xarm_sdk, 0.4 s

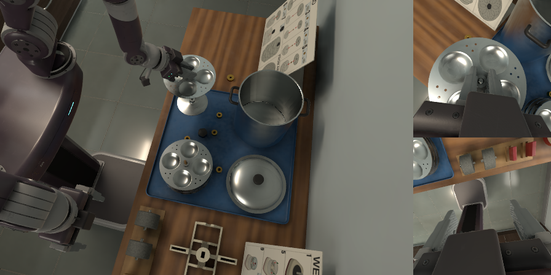R 333 -196 341, 0 0 -100, 0 -100 0, 94. L 415 336 206, 57 36 -73, 53 -85 0, 20. Base. Camera 606 -194 971, -10 37 -92, 97 24 0
right.set_servo_cartesian([332.9, -196.1, 340.8, 180.0, 0.1, 0.0])
right.set_gripper_position(850)
left.set_servo_cartesian([415.2, 336.4, 206.5, -179.8, -42.7, 32.1])
left.set_gripper_position(179)
base.move(0.0, 0.0, 0.0)

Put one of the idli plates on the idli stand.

right.set_servo_cartesian([333.5, -195.9, 340.6, 180.0, 0.1, 0.0])
left.set_servo_cartesian([415.5, 335.9, 130.4, -179.8, -42.6, 32.0])
left.set_gripper_position(0)
base.move(0.0, -0.1, 0.0)
